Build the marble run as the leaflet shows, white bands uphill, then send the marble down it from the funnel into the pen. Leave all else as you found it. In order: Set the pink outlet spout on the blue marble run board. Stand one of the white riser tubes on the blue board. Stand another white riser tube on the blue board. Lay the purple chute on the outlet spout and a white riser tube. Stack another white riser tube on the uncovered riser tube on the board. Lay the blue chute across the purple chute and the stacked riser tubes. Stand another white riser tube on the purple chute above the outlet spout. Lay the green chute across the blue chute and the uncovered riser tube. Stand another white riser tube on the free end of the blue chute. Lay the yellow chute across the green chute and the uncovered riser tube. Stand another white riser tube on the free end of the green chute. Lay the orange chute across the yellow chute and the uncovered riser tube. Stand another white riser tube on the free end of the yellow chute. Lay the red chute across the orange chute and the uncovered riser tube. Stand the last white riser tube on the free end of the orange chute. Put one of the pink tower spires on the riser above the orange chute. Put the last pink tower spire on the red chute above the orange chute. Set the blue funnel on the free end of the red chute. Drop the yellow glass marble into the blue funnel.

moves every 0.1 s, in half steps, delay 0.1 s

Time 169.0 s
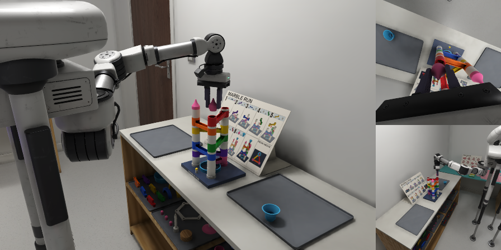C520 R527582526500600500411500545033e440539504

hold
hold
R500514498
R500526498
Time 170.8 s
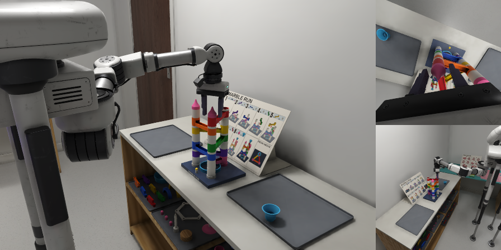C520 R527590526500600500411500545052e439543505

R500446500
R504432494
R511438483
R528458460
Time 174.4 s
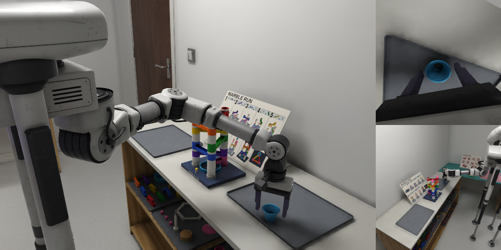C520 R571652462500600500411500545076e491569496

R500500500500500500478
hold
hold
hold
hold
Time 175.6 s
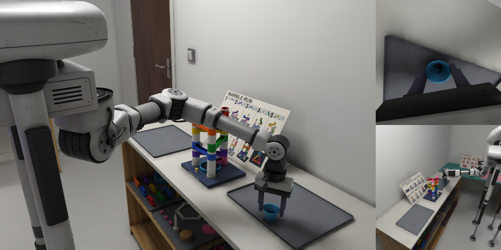C520 R571652462500600500411500545057e491569496

R500442502
R497412512
R490398525
R488394541
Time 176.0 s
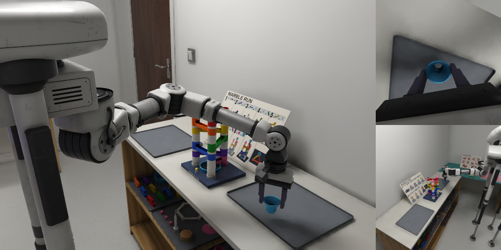C520 R571642463501600500411500545057e489564497

R483400553
R478410567
R475418577
R473426585
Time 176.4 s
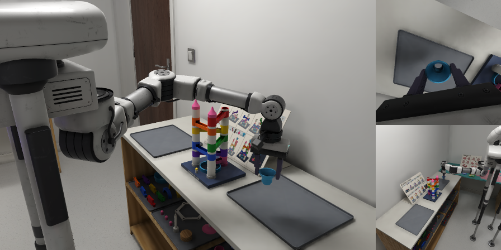C520 R567621473501600500411500545057e481553500

R473432591
R470438594
R470442596
R468444596
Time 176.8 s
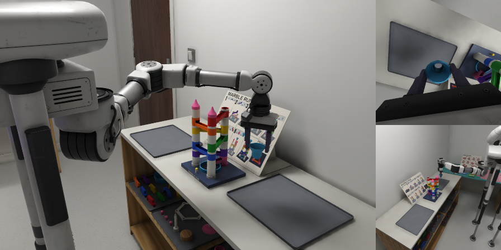C520 R562607491500600500411500545057e471547502

R468444596
R468446596
R468446598
R470446598
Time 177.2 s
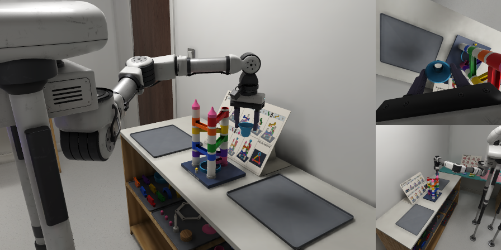C520 R555595511500600500411500545057e465543503

R468446598
R468448598
R468450598
R468456596
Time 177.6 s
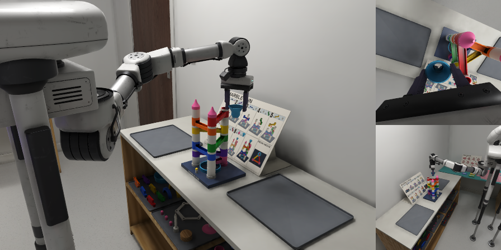C520 R548584532500600500411500545057e464540502

R471466590
R478488571
R485506545
R495510522
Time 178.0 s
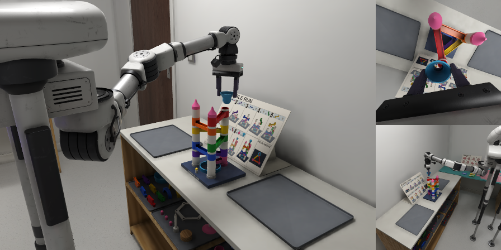C520 R542577550501600500411501545057e469539501

R500504508
hold
hold
R500514500
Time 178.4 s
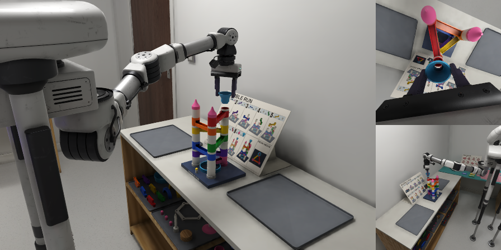C520 R542578552500600500411500545057e470540501

R500528500
R500530500
R500524500
R500518500
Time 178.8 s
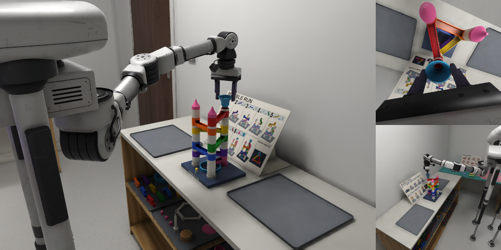C520 R542582552500600500411500545057e469541501

R500516500
R500510498
hold
hold
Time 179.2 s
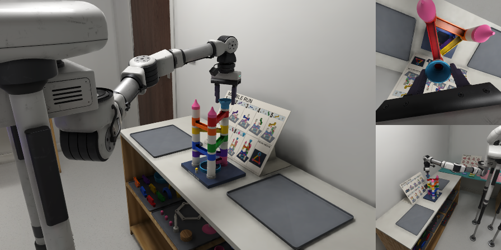C520 R542585552500600500411500545057e468543502

hold
R500500500500500500519
hold
hold
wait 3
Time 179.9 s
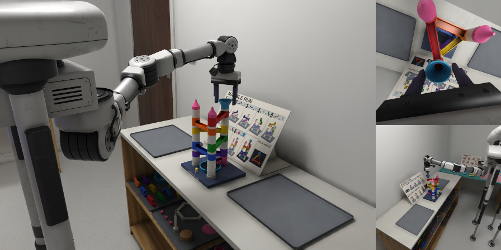C520 R542585552500600500411500545072e468543502

hold
hold
R498476500
R492452498
R469438490500504498500
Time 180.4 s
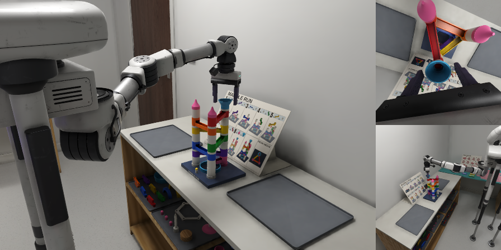C520 R541584552500600500411500545076e468542502

R441444481502510498460
R415456475506512492460
R404472470511514485460
R398494466513514481462
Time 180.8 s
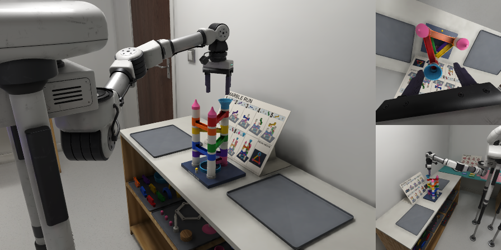C520 R531573549503600503413501550066e454536502

R400512462515516481500
R412542463515516481500
R428566468515516481500
R451590473515514481500
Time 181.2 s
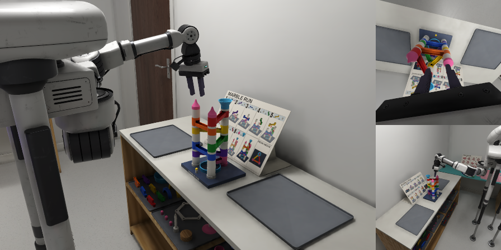C520 R511575542517598513420506559029e420538499

R473602476517514481500
R491610481519514481500
R503610486519514483500
R509610488519514483500
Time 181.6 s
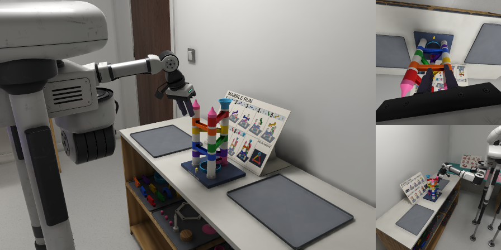C520 R504595537531592523427508568028e401553494

R513610489519514483500
R513610489519514485500
R513610491517512491500
R511612491512512497500
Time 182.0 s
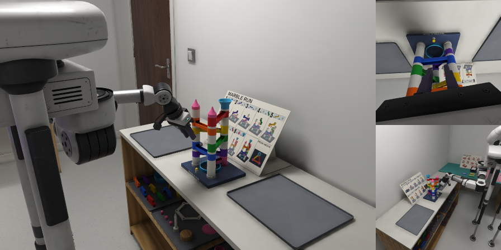C520 R506618535544584531435506576028e394569491

R510608493508512502500
R508590496506508502500
R508566498504504502500
R504536500
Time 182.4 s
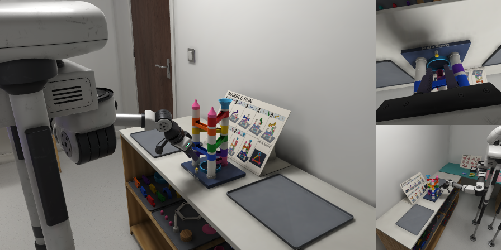C520 R509642534547582534441500581028e395582490

hold
hold
R500500500
R500502502e500508498
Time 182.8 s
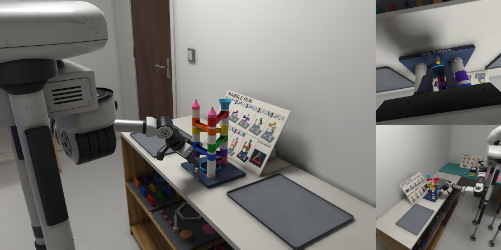C520 R509644534547582534442500581028e395583490

R506514506
R513524513
R515528511
R512522509
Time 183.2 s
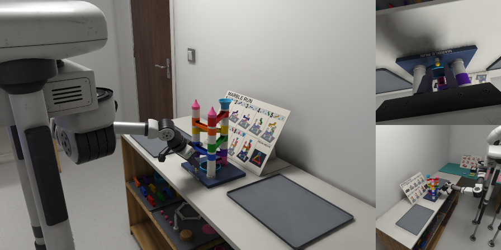C520 R511648535547582534442500581028e397585491

R510518507
R510514507
R506510504
hold
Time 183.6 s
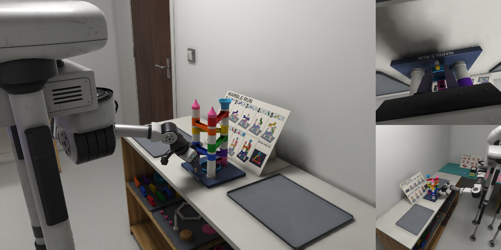C520 R513651537546582534442500581028e400587492

hold
R500500500500500500497
R500500500
hold
R500500500500500500497
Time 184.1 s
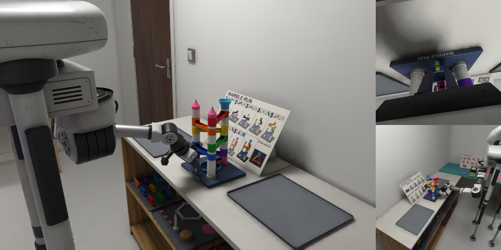C520 R513652537546582534442500581025e400588492

hold
R500500500500500500497
hold
R500500500500500500497
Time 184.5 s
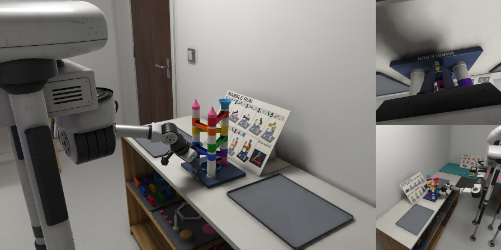C520 R513652537547582534442500581019e400588492

hold
R500500500500500500497
hold
R500500500500500500497
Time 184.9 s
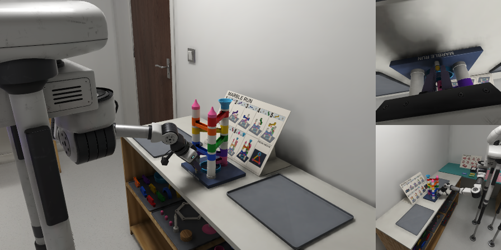C520 R513652537547582534442500581013e400588492

hold
hold
R500500500500500500497
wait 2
R500496500
R498492500
